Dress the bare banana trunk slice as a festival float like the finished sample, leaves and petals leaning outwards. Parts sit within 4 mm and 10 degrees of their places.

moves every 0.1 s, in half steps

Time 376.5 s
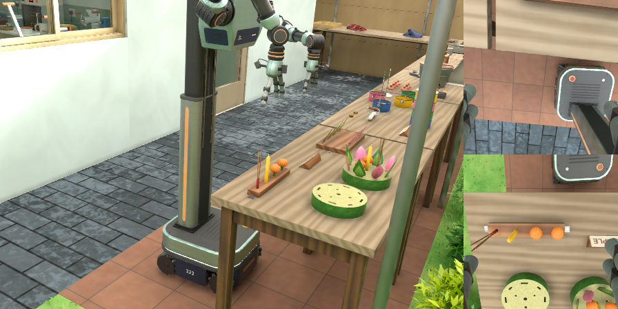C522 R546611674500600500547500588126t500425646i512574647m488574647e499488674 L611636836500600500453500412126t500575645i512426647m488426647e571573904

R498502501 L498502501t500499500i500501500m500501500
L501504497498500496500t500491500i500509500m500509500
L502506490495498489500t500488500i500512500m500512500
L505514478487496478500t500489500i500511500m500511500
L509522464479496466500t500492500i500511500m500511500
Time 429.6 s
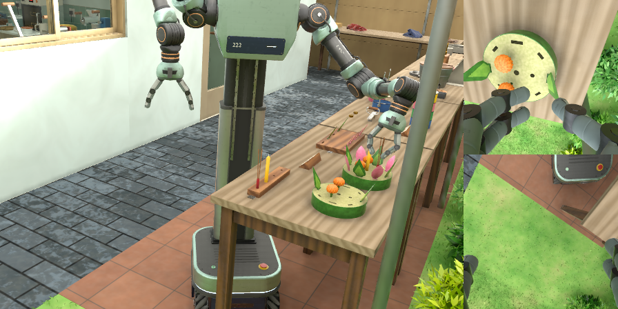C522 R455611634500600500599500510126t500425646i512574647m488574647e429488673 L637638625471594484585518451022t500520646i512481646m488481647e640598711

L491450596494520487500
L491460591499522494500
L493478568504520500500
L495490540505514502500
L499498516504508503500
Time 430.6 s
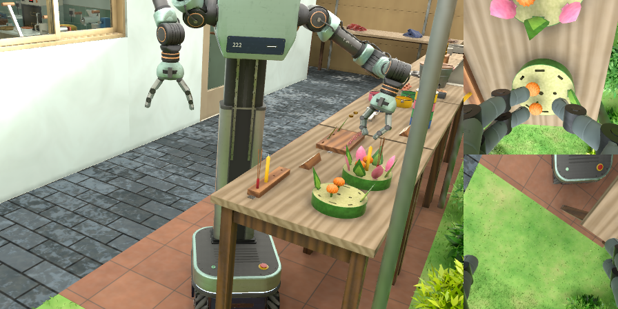C522 R455611634500600500599500510126t500425646i512574647m488574647e429488673 L635630644473596488577514437022t500520646i512481646m488481647e656582730

B476505523
B463508536
B453510546
B444512555
B437512561
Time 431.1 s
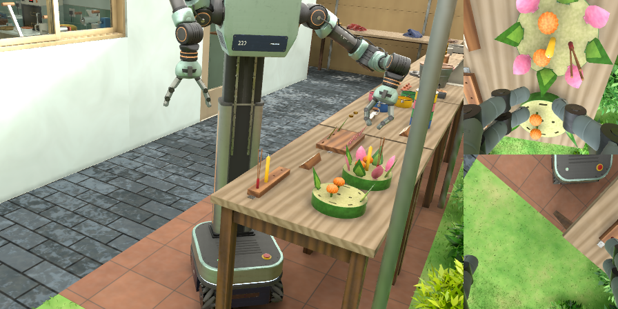C522 R472611646500600500597500523126t500425646i512574647m488574647e441488681 L649630680475596485584514448022t500520646i512481646m488481647e659582768

B434512565
B434512566
B438511562
B442511558
B449510551
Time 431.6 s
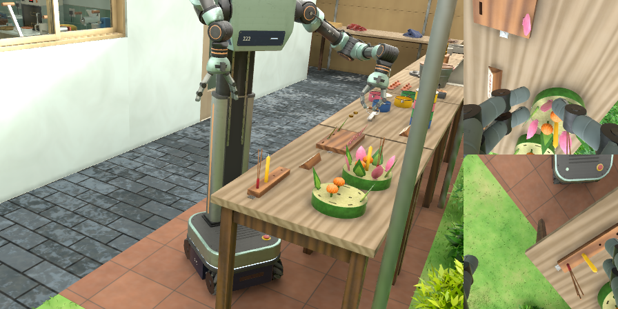C522 R496611670500600500589500545126t500425646i512574647m488574647e458488697 L661630743479596479594513468022t500520646i512481646m488481647e650582830

B458509543
B470506531
B483504518
hold
hold
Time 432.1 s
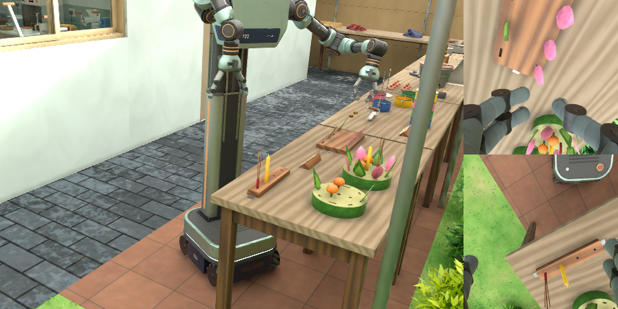C522 R505611682500600500585500553126t500425646i512574647m488574647e465488704 L661629771482596477597513478022t500520646i512481646m488481647e642582857

hold
hold
hold
L494516516499502489500
L488536526499504480500
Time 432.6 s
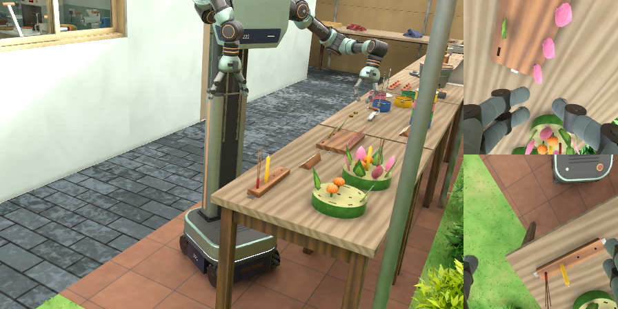C522 R505611681500600500585500553126t500425646i512574647m488574647e464488704 L661631770484596478597511477022t500520646i512481646m488481647e642582857

L475560539502512481500
L462578550505520491500
L456584551511526513500
L456578546515526535500
L458572532517526549500
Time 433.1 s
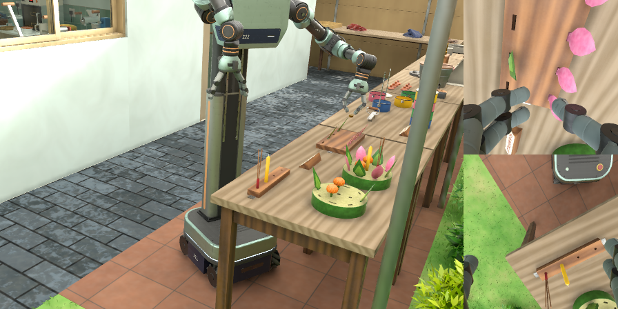C522 R505611681500600500585500553126t500425646i512574647m488574647e464488704 L653649782478597486591515462022t500520646i512481646m488481647e636586863

L459570525518524551500
L466556512512516539500
L478542509506510522500
L487524506504504509500
hold
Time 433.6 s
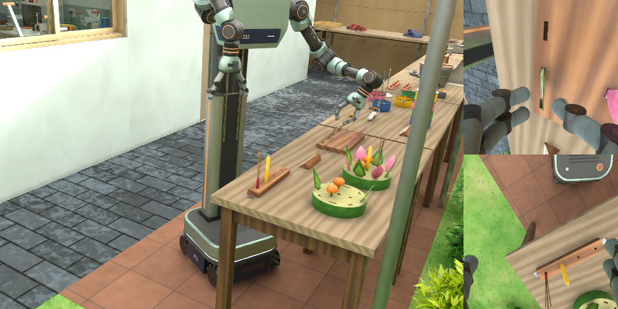C522 R505611681500600500585500553126t500425646i512574647m488574647e464488704 L645662786450586500576544453022t500520646i512481646m488481647e628602850

hold
L500500500499500498500
hold
hold
hold
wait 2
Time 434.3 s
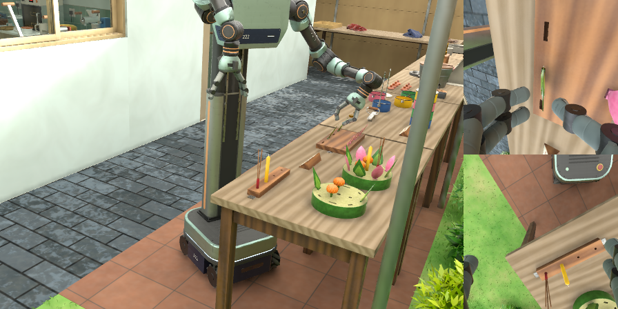C522 R505611681500600500585500553126t500425646i512574647m488574647e464488704 L645662786450587500577544453022t500520646i512481646m488481647e627602850

L499502498
hold
hold
L499500503
hold
L492514502t500494500i500505500m500505500
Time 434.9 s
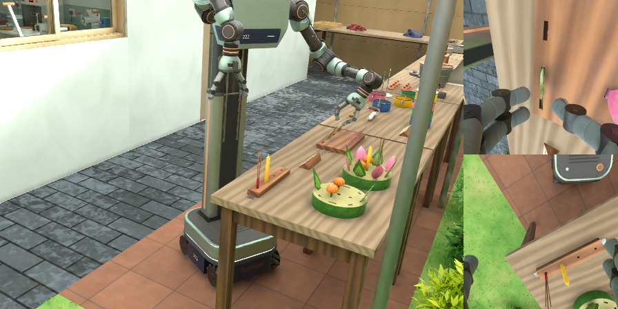C522 R505611681500600500585500553126t500425646i512574647m488574647e464488704 L645662785450587500577544453022t500520646i512481646m488481647e627602849

L481536498501500502500
L470554499t500494500m500505500
L466558499t500494500i500505500m500505500
L468554502t500495500i500505500m500505500
L474540502t500495500i500505500m500505500
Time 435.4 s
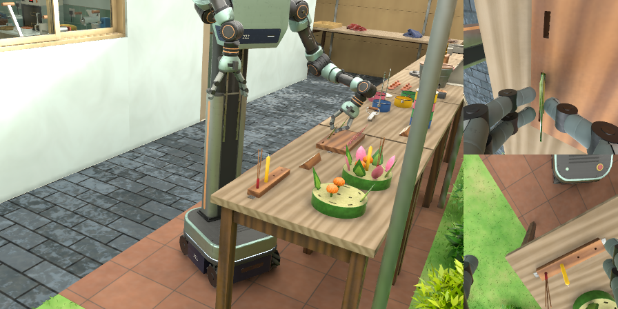C522 R505611681500600500585500553126t500425646i512574647m488574647e464488704 L638673785449586500576545454006t500511646i512488647m488488647e620608847

L485524501t500494500i500505500m500505500
L495510503i500505500m500505500
L498504501t500500499i500505500m500501500
Lt500497498i500502499m500504498
L498502501t500493497i500503498m500506497
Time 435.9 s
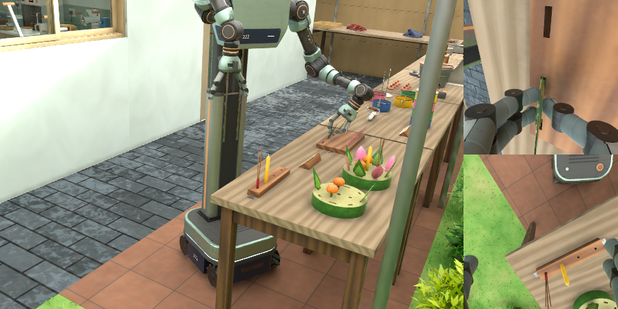C522 R505611681500600500585500553126t500425646i512574647m488574647e464488704 L636676785450586500576545454000t500509646i512492647m488491647e618609846

Lm500505498
Li500503498
L500494500i500504498
L501484502
L503474501
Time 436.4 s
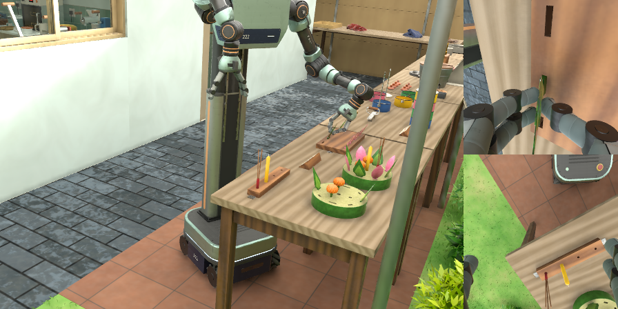C522 R505611681500600500585500553126t500425646i512574647m488574647e464488704 L636675785450586500576545454000t500507646i512491646m488491647e619609847

L502466499
L504458489500494496500
L502448477498484487500
L504442454497468479500
L504446427495450471500
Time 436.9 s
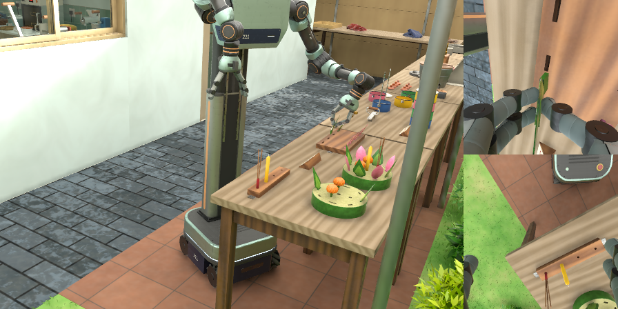C522 R505611681500600500585500553126t500425646i512574647m488574647e464488704 L638663779457590494585538463000t500507646i512491646m488491647e622605851

L506456408491438469500
L507464396490432471500
L509476409490440480500
L508486429492456488500
L505494460495474494500
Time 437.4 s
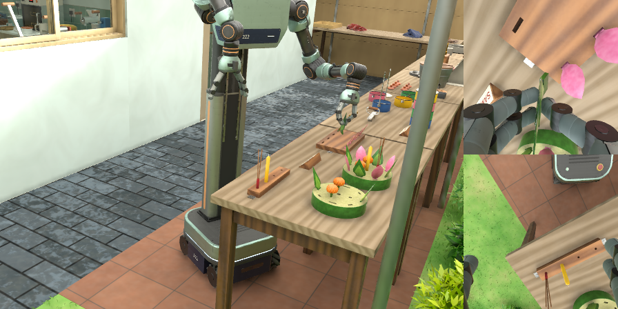C522 R505611681500600500585500553126t500425646i512574647m488574647e465488704 L641655756486595473598517509000t500507646i512491646m488491647e615612842

L501498484
hold
hold
hold
hold
B501499500
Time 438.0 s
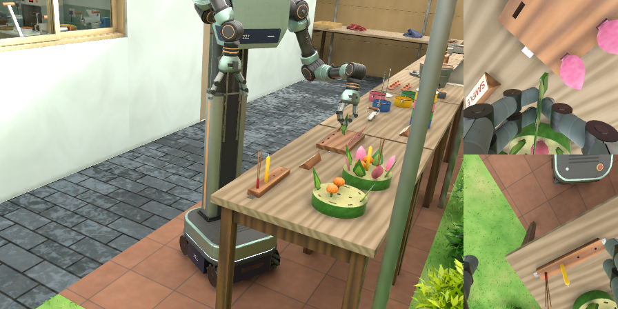C522 R505611681500600500585500553126t500425646i512574647m488574647e464488704 L641654754488595472598516514000t500507646i512491646m488491647e614613840

B504494500
B508485500
B514473500
L496500495 B519462501
B524454501
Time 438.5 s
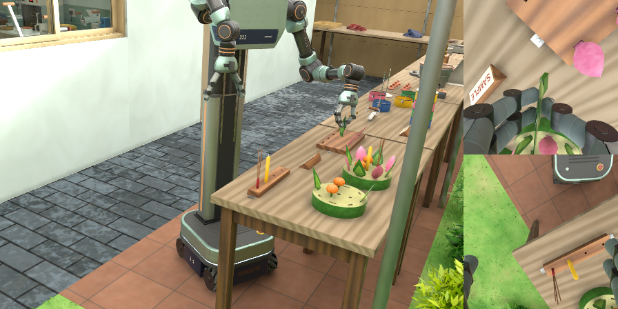C522 R500611672500600500585500553126t500425646i512574647m488574647e459488694 L636654745488595471598516514000t500507646i512491646m488491647e608613831

B527447501
B529443500
B531440500
B531441501
B529444501
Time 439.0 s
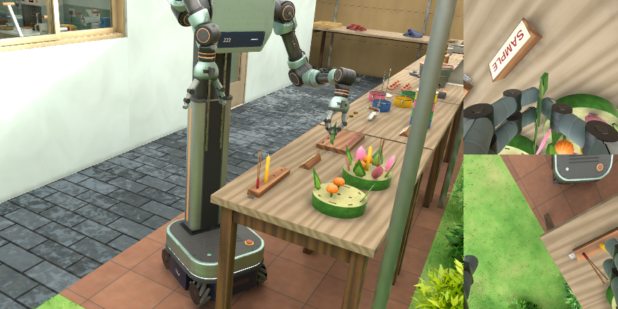C522 R483611642500600500584500553126t500425646i512574647m488574647e442488666 L619654716488595472598516514000t500507646i512491646m488491647e591613802

B526449501
B523455500
B518464500
B513475500
B507486500
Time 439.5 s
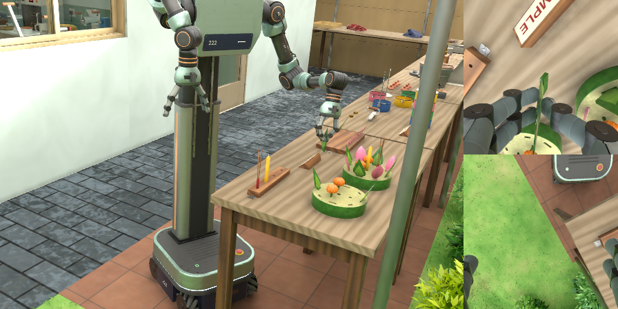C522 R470612621500600501584499554126t500425646i512574647m488574647e430488645 L606654694489595472598516514000t500507646i512491646m488491647e579613782

hold
hold
hold
hold
hold
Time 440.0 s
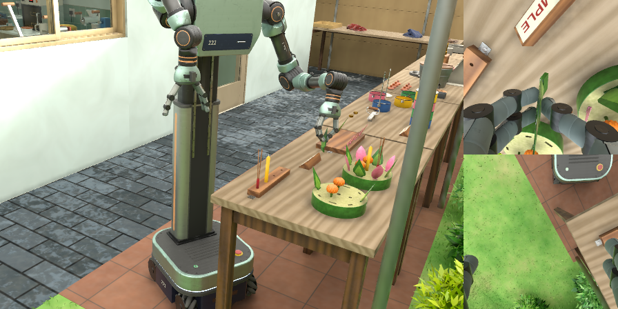C522 R470611621500600500584500554126t500425646i512574647m488574647e429488644 L606654694488595472598516514000t500507646i512491646m488491647e578613781

hold
Lt500495498m500506498
hold
hold
hold
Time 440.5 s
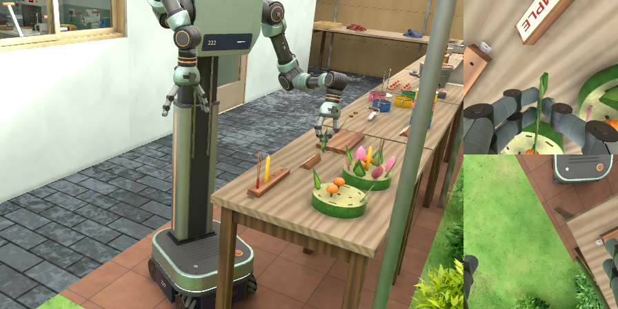C522 R470611621500600500584500554126t500425646i512574647m488574647e429488644 L606654694488595472598516514000t500507646i512491646m488492647e578613780

L501500488495490494500
L505498473489478487500
L509498449480460483500
L514496424473444482500
L519496402472436489500
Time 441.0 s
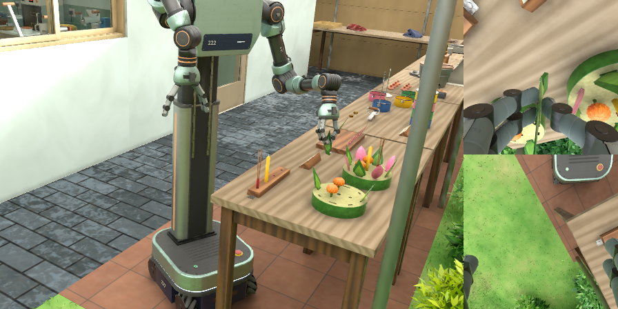C522 R470611621500600500584500554126t500425646i512574647m488574647e429488644 L608654684507591460592509538000t500507646i512491646m488492647e568618776

L526498385473436500500
L530502374478442515500
L532506373487450529500
L532510382497462535500
L529516399504474536500
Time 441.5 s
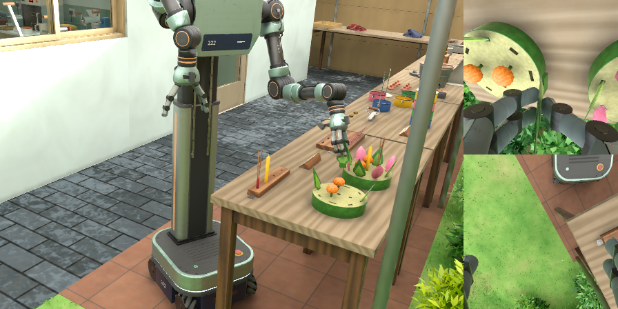C522 R470611620500600500584500554126t500425646i512574647m488574647e429488644 L616655652515587454562528574000t500507646i512491646m488492647e565616745

L522522418506480530500
L513528449505488520500
L505526473503494512500
L503514492
L500504500
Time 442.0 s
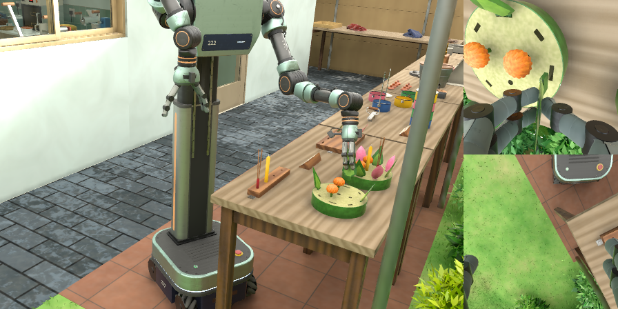C522 R470611620500600500584500554126t500425646i512574647m488574647e429488644 L620660639505591459548534581000t500507646i512491646m488492647e573607729

hold
hold
hold
hold
L502500504
hold
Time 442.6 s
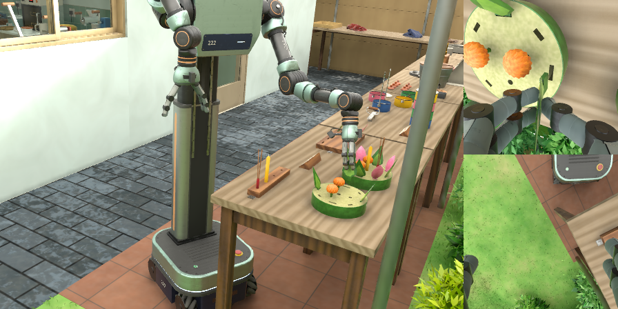C522 R470611621500600500584500554126t500425646i512574647m488574647e429488644 L620660639505591459549534581000t500507646i512491646m488492647e573607730

hold
hold
L499510503496502500500
L500518504492502502500
L500524504493502504500
L501524502495502503500
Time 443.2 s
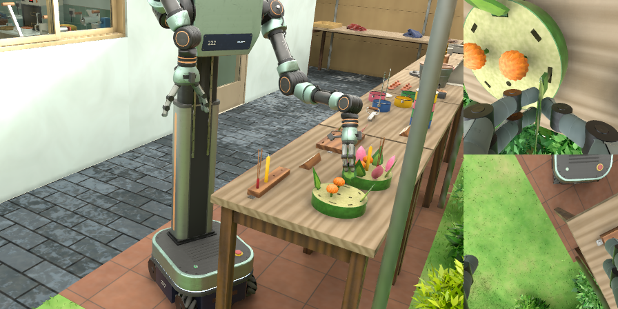C522 R470611621500600500584500554126t500425646i512574647m488574647e429488644 L620663640503589455549537579000t500507646i512491646m488492647e573608731

L500520500
L499516503
L498512501
L499516503
L498516501
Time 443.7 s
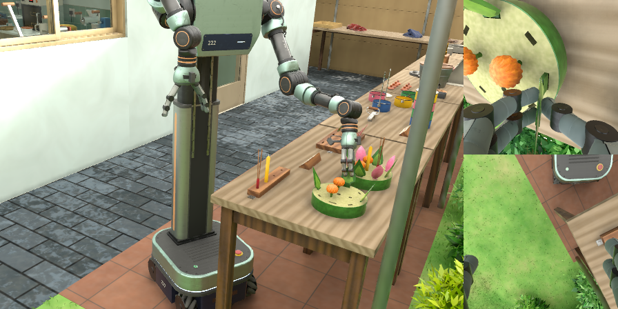C522 R470611621500600500584500554126t500425646i512574647m488574647e429488644 L620668640503589454549538578000t500507646i512491646m488492647e573608731

L500518500
L498518501
L499514503
L499508503
hold
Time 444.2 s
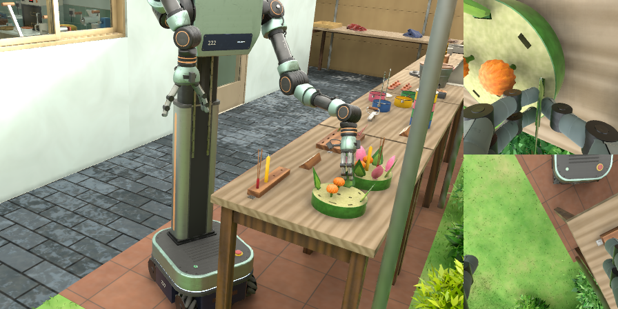C522 R470611621500600500584500554126t500425646i512574647m488574647e429488644 L620671639503589454549539578000t500507646i512491646m488492647e573608731

hold
Lt500497499i500502500m500503499
L499500503t500499500i500501500m500500501
L499498503t500502500i500499500m500498500
L500496504t500503500i500497500m500497500
